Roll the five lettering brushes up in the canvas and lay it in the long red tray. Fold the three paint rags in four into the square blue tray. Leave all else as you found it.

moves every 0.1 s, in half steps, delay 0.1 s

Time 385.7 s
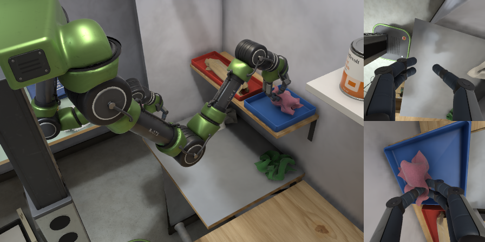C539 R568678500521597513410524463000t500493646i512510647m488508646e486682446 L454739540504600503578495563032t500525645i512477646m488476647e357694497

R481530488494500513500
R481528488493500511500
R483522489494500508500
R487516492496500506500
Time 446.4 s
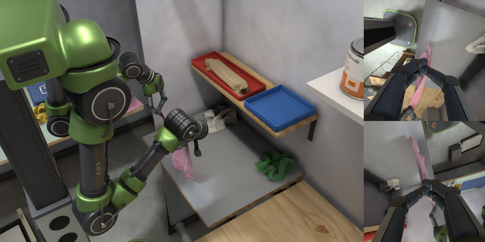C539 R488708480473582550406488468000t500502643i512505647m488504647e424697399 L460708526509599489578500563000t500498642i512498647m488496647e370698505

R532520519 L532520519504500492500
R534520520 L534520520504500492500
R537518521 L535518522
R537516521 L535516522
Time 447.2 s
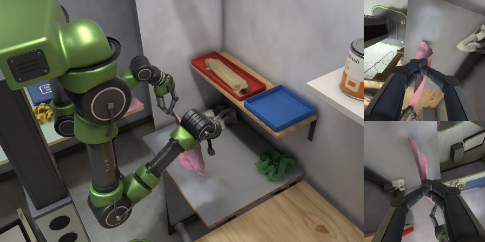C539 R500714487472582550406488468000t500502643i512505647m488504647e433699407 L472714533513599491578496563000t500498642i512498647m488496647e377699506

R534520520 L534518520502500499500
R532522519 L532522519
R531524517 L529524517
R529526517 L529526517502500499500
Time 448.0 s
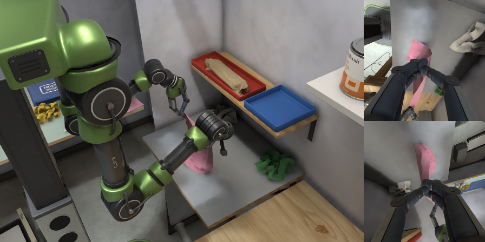C539 R510723493472582550406488468000t500502643i512505647m488504647e441700412 L483723539513599493578495563000t500498642i512498647m488495647e385700508

R527530516 L527530516
R527530516 L527530516
R529530515 L527530516502500499500
R529530515 L527530516
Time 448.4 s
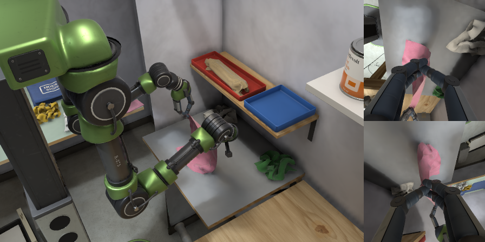C539 R515729496472582550406488468000t500502643i512505647m488504647e444700414 L488728542513599493578493562000t500498642i512498647m488495647e387700509

R529530515 L527530516504502499500
R527530516 L527530516
R527530516 L527530516
R527528516 L527530516
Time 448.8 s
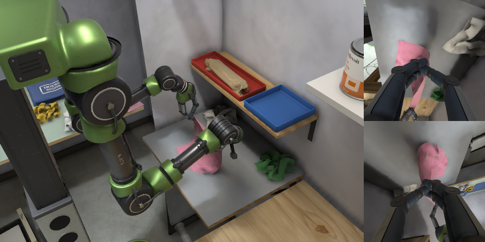C539 R520733499472582550406488468000t500502643i512505647m488504647e448699417 L492733545514599495579493561000t500498642i512498647m488495647e391699510

R526528514 L527528516502500499500
R524526513 L524526515504500499500
R521522512 L519522512
R515518507 L514518510
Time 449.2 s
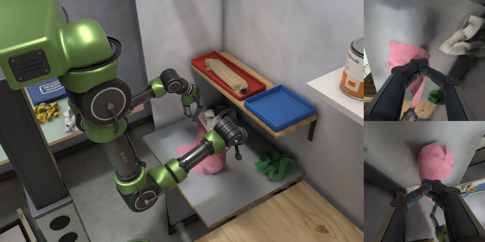C539 R524738502472582550406488468000t500502643i512505647m488504647e451699419 L497738547514599496579491561000t500499642i512498647m488495647e394699511

R510510505 L508510506
hold
hold
hold
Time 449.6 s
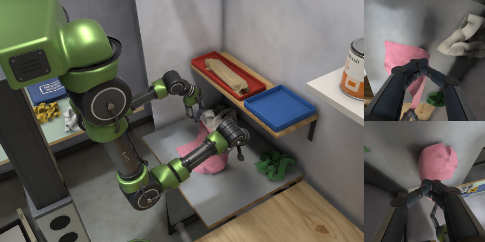C539 R525739502472582550406488468000t500502643i512505647m488504647e453699420 L498739548514599496579491561000t500499642i512498647m488495647e395699511

hold
L497498499500502500500
hold
hold
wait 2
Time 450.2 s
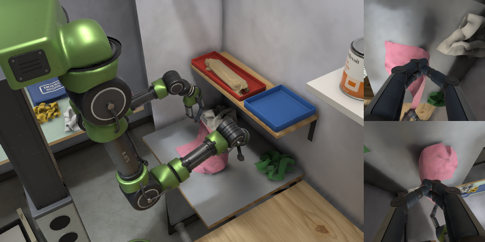C539 R525739502472582550406488468000t500502643i512505647m488504647e453699420 L498739548514599496579491560000t500499642i512498647m488495647e395699511

hold
hold
R497498499 L498500501
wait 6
R491490493 L490490495
R481480488 L482480490500498500500
R470468481 L468466481498498501500
R460458478 L460458478
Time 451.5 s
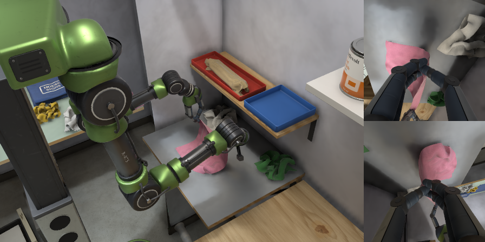C539 R524738501472582550406488468000t500502643i512505647m488504647e451699419 L496738547514599496579491561000t500499642i512498648m488495647e393699511

R457454475 L455454475
R455452473498500501500 L455452473498498501500
R455452473 L457452473496498501500
R455452473 L455452473
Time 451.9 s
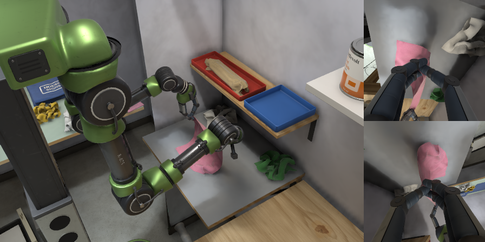C539 R517731497472582550406488468000t500502643i512505647m488504647e445700415 L490730543514599495579492561000t500498642i512498648m488496647e388700509

R455452473 L455452475496498501500
R455452473 L455452475
R455452473 L455452475
R454452472 L455452473496498501500
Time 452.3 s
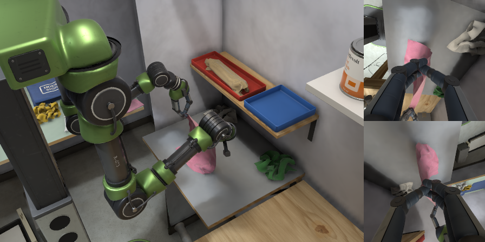C539 R509722493472582550406488468000t500502643i512505647m488504647e440700412 L482722539514599493578493562000t500498642i512498648m488496647e384700507

R454454472 L453454474
R454456472 L452456472495500504500
R451460470499498503500 L451460470494500508500
R449464469497498503500 L450464471491502512500
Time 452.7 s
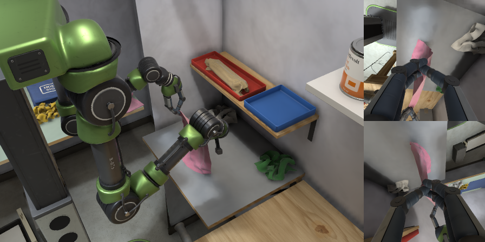C539 R503716489472582550406488468000t500502643i512505647m488504647e436699408 L475716535513599492578495563000t500498642i512498648m488496647e380699506

R446468468496500506500 L449468469490502514500
R446470468496500506500 L447470470489502517500
R444472467496500508500 L445472469490502518500
R444474467496500508500 L445474469490502518500
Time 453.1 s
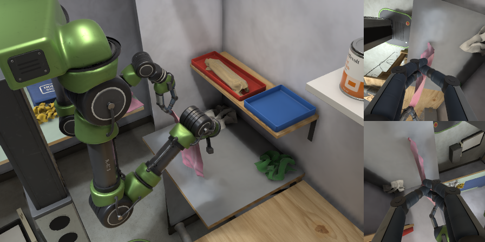C539 R495711484470582548406485468000t500502643i512505647m488504647e431698405 L467711530505599486578504562000t500498642i512498648m488496647e380699506

R441480465495500510500 L444480467491504518500
R441486465493500511500 L441486465491504516500
R441494464492498513500 L441494465491504516500
R441500464491498516500 L439500466489502517500
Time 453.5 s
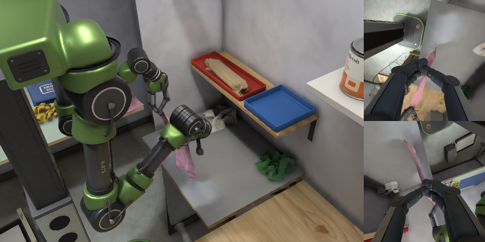C539 R485708478465582546408478469000t500502643i512505647m488504647e426697401 L457707524495598481578516560000t500498642i512498647m488496647e378699506

R441506464489500517500 L441506465491502516500
R444510467491500516500 L442512467492502513500
R451524470494500508500 L450526471
R460538476501500497500 L460538478500500500500
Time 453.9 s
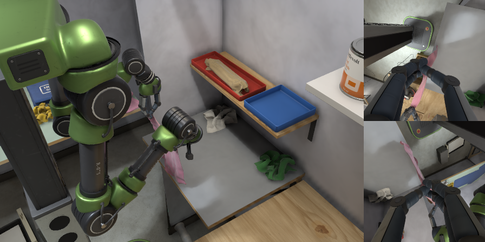C539 R476709473459581542410470470000t500502643i512505647m488504647e421695397 L449709519488596477578524558000t500499642i512498647m488496647e371698505

R473550484507500489500 L474550486504498492500
R484554491509500484500 L484554491506498487500
R492548494509500484500 L490548495508498487500
R497540497507500485500 L495538498507498489500
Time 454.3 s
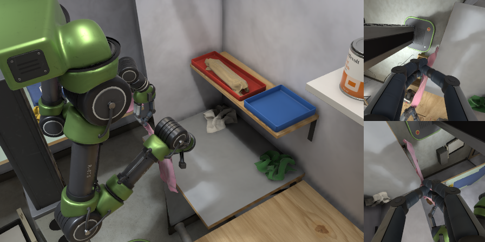C539 R472716471463582544408475469000t500502643i512505647m488504647e411691388 L445716517491597478578520559000t500499642i512498647m488496647e359695503

R499526498505500490500 L498524501
hold
L500504500501500497500
hold
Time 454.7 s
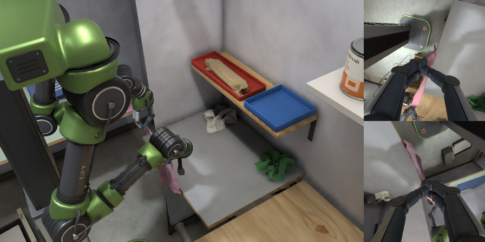C539 R472721471467582547407481468000t500502643i512505647m488504647e409689386 L445720517495598481578516560000t500498642i512498647m488496647e355694503

hold
hold
L500500500
hold
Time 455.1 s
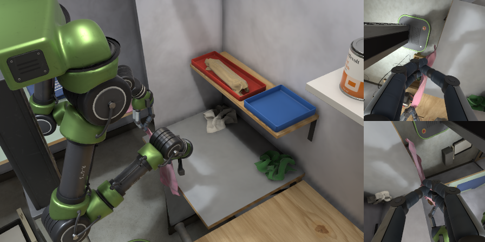C539 R472721471467582547407481468000t500502643i512505647m488504647e409689386 L445720516495598481578515560000t500498642i512498647m488496647e354694503

hold
hold
hold
hold
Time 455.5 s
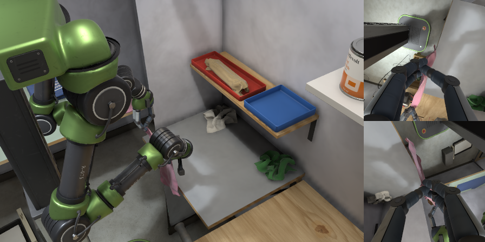C539 R472721471467582547407481468000t500502643i512505647m488504647e409689386 L445721516495598481578515560000t500498642i512498647m488496647e354694503

hold
hold
hold
hold
R508502504 L506502504
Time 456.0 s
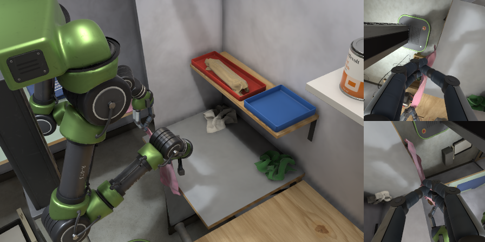C539 R472721471467582547407481468000t500502643i512505647m488504647e409689386 L445721516495598481578515560000t500498642i512498647m488496647e354694503

R516506509501500497500 L516506509501500497500
R526510514 L527510516503500497500
R534512520503500497500 L534514520504500494500
R540514522 L538516523504498494500
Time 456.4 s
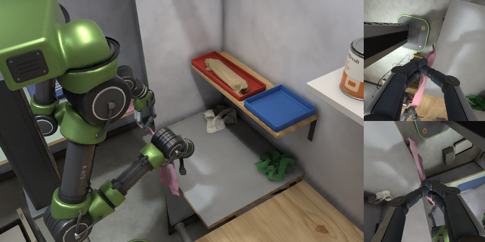C539 R475722472468582547407482468000t500502643i512505647m488504647e411690388 L448721518497598482579514560000t500498642i512498647m488496647e357695503

R540516524503500497500 L538516525504498494500
R540516522 L540516524504500494500
R540516522502500495500 L538516525506500494500
R540516522 L540516522506500494500
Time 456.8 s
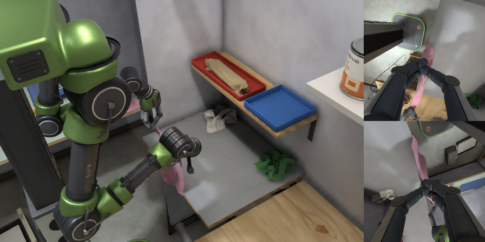C539 R482725477469582548407484468000t500502643i512505647m488504647e415693393 L455725522500599485579510561000t500498642i512498647m488496647e361696503

R540516522502500495500 L538516523506500494500
R540516524 L538516523504500494500
R540516522503502497500 L538516525504500492500
R540514524 L540516524504500492500
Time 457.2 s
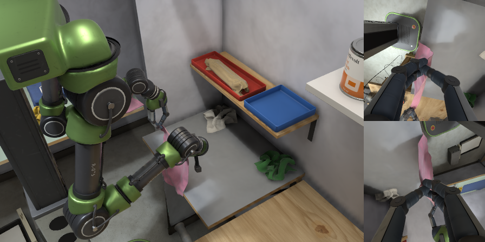C539 R488727480471582549407486467000t500502643i512505647m488504647e420695397 L461727526503599487579506561000t500498642i512498647m488496647e366697503

R540514522501500497500 L540514524504500494500
R540514524501500497500 L540514522504498494500
R540514522 L538514523504498494500
R540514522501500497500 L538514525
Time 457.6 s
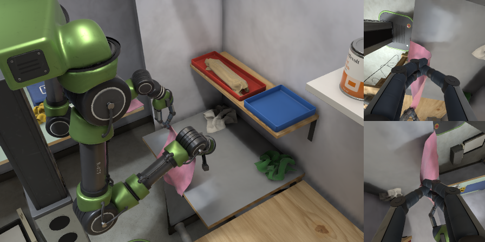C539 R494730484471582550406487468000t500502643i512505647m488504647e426697401 L467730530506599489579502561000t500498642i512498647m488496647e370698504

R540512522 L538514525503500497500
R540512524 L540512524503500497500
R540512524 L540512524503500497500
R540512524 L540512524504500494500
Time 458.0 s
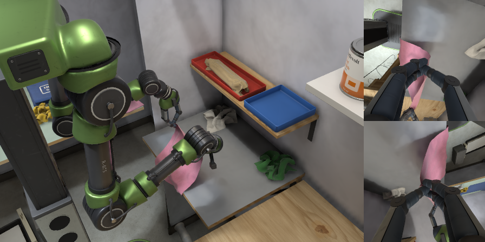C539 R502732489472582550406488467000t500502643i512505647m488504647e432699405 L475732534508599491579499561000t500498642i512498647m488496647e376699505

R540512522 L538514523
R540512522 L538512523
R540512522 L538512523503500497500
R540512522 L538512525503500497500
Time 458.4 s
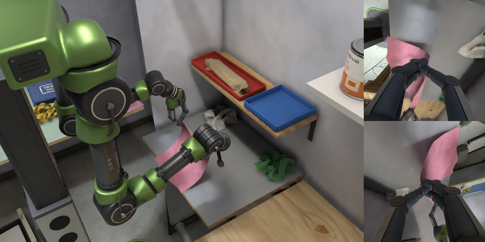C539 R508734492472582550406488467000t500502643i512505647m488504647e437699410 L481734538509599492579497561000t500498642i512498647m488496647e382699507

R542512523 L540512524505500496500
R540512524 L540512524
R540512524 L538512525502500495500
R540512524 L538512525502500495500
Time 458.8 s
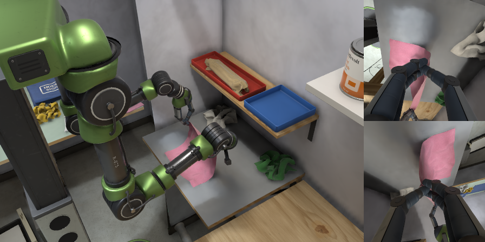C539 R515736496472582550406488467000t500502643i512505647m488504647e444700414 L487737542511599494579495561000t500498642i512498647m488496647e387700509

R540512522 L538512523502500495500
R537512521 L537512521
R534510520 L534512520503500497500
R529510517 L529510517
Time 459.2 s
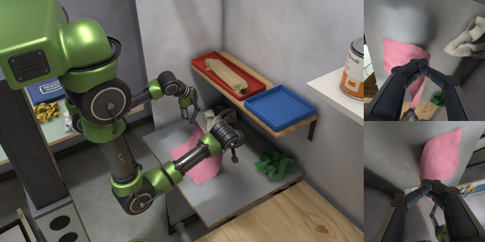C539 R522739500472582550406488467000t500502643i512505647m488504647e449699418 L495739546513599495579492561000t500498642i512498647m488496647e392699510

R524506513 L522506514503500497500
R513504508 L512502509
hold
hold
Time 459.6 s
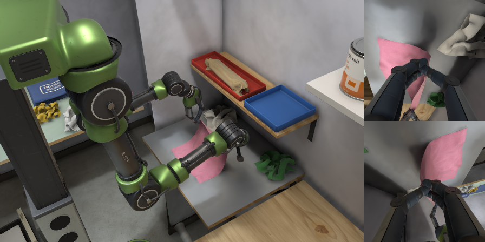C539 R525740502472582550406488467000t500502643i512505647m488504647e452699420 L498740548514599496579491561000t500498642i512498647m488496647e395699511

hold
hold
hold
L498500501
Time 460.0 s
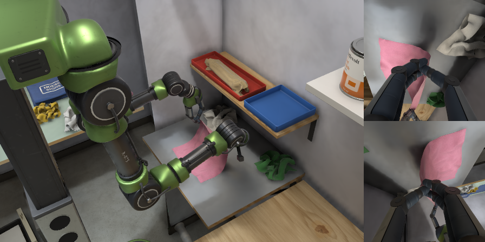C539 R525740502472582550406488467000t500502643i512505647m488505647e452699420 L498740548514599496579491561000t500498642i512498647m488496647e395699511

L499500503
hold
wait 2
R494504496 L492502496
R489508493 L487506492
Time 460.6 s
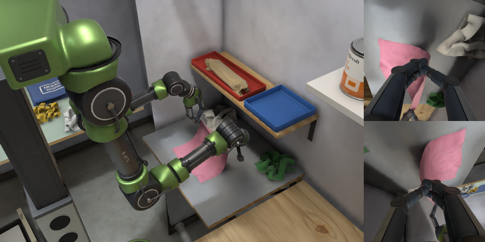C539 R525740502472582550406488467000t500502643i512505647m488505647e452699420 L498740548514599496579491561000t500498642i512498647m488496647e395699511

R483514489 L480512486
R478514486 L475514483
R473514484 L470514481
R470512481 L467512480
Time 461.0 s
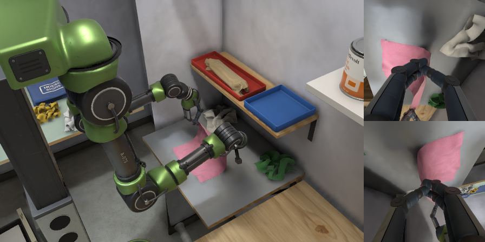C539 R521743500472582550406488468000t500502643i512505647m488505647e450699418 L494743546515599497579491561000t500498642i512498647m488496647e391699510

R470510481 L467508480
R470508481 L466508480
R468506481 L466506480
R468506481 L466508480
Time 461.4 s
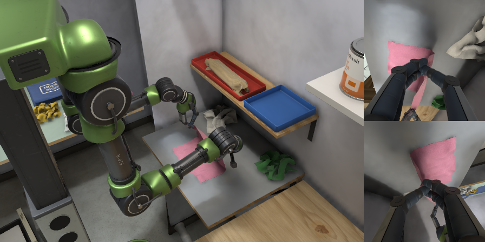C539 R517744498472582550406488468000t500502643i512505647m488505647e445700415 L489744543514599496579491561000t500498642i512498647m488496647e385700508

R468508481 L468508481
R470510481 L468510481501502502500
R471514483 L468512481
R473514484 L468516481
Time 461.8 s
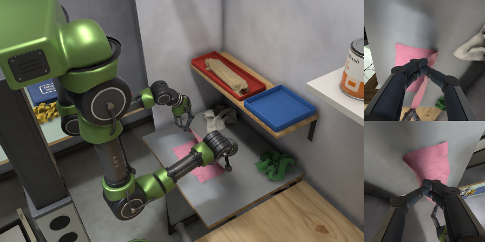C539 R513746495472582550406488468000t500502643i512505647m488505647e440700412 L484745540514599497579491560000t500498642i512498647m488496647e380699506

R473518484 L471518483499502503500
R473518484 L471520483499502504500
R473520484 L473520482
R473520484 L473522482
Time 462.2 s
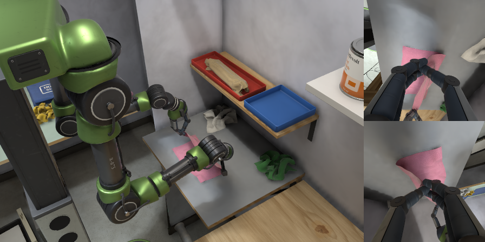C539 R509749493472582550406488467000t500502643i512505647m488505647e437699409 L480749537512599496580492560000t500498642i512498647m488496647e376699505

R473520484 L471522485501502502500
R473522484 L473522484
R476522485 L473524484499502503500
R476524487 L473526484
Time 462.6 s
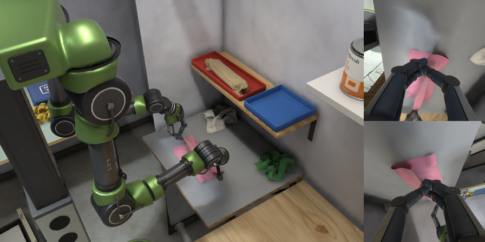C539 R505752490472582550406488468000t500502643i512505647m488505647e433699407 L476753535511599496581493559000t500498642i512498647m488496647e372698505

R478526486 L476526487
R478526486 L476528487
R478526486 L476528487
R479526488 L478530486
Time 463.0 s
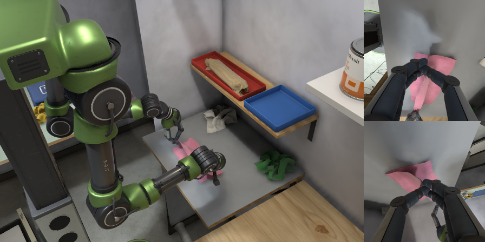C539 R501757488472582550406488467000t500502643i512505647m488505647e430698405 L472757533510599496581494559000t500498642i512498647m488496647e368698504

R482526490 L482528490
R487526492 L484530491
R491522493 L489526493
R494518496 L492520496
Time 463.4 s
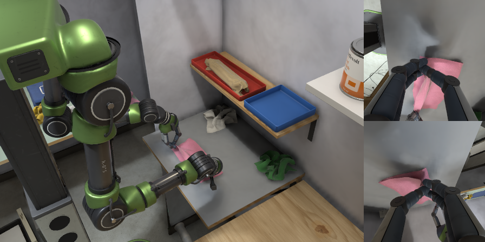C539 R499761487472582550406488467000t500502643i512505647m488505647e429698404 L470762531511599496581494559000t500498642i512498647m488496647e366697504

L497512499
R497506499 L497506499
hold
hold
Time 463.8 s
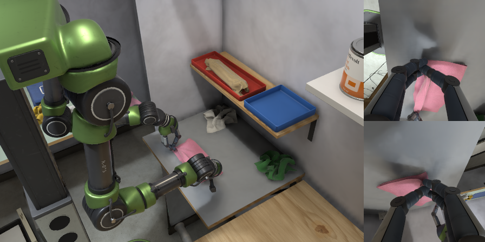C539 R499763487472582550406488467000t500502643i512505647m488505647e429698404 L469764531510599496581494559000t500498642i512498647m488496647e366697504

hold
R495498498 L495498498
R494500494 L492500496
R491500493 L492500494
R490500491 L490500495
R489500493 L490500495
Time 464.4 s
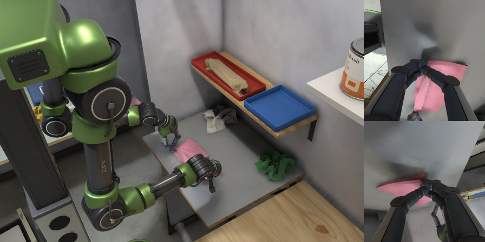C539 R498763486472582550406488467000t500502643i512505647m488505647e428698403 L469764530511599496581494559000t500498642i512498647m488496647e365697504

R489500493 L490500495
hold
hold
hold
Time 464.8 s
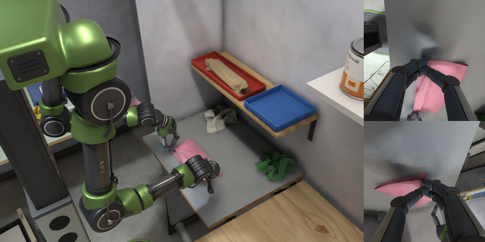C539 R497763485472582550406488467000t500502643i512505647m488505647e427698402 L467764530511599496581494559000t500498642i512498647m488496647e364697503

hold
Rt500513492i500485493m500486493 Lt500489494i500515491m500515492
Rt500498498i500497497m500498497 Lt500503499i500502496m500502496
Rt500482502i500511499m500512499 Lt500518503i500486499m500488499
Rt500477503i500516500m500516500 Lt500524504i500483500m500484500
Rt500475503i500517500m500517500 Lt500527506i500478501m500483501
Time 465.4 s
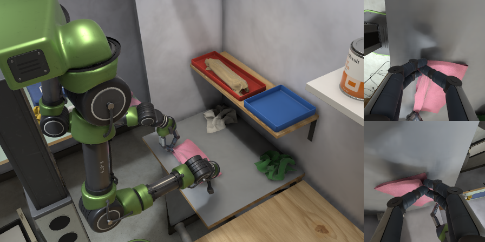C539 R497763485472582550406488467007t500489644i512513646m488513646e427698402 L467764530510599496581494559005t500510643i512490646m488487646e364697503

Rt500487501i500510500m500509500 Lt500515502i500487500m500490500
Rt500496500i500503500m500503500 Lt500504500i500495500m500497500
Rt500501500 Lt500499500
hold
Li500501500
hold
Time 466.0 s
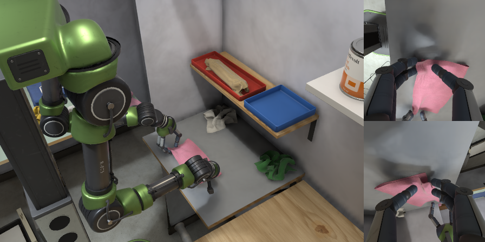C539 R497763485472582550406488467027t500478645i512521646m488521646e427698402 L467764530511599496581494559027t500523645i512479646m488479646e364697503

hold
R501488491t500491500i500509500m500509500 L496486501
R505474485497502499500t500482500i500518500m500517500 L492474503
R508458487493508498500t500476500i500524500m500524500 L487456507
R506450494485514499500t500474500i500527500m500527500 L482448508503498501500
R503452508478520497500t500473500i500527500m500528500 L473444514
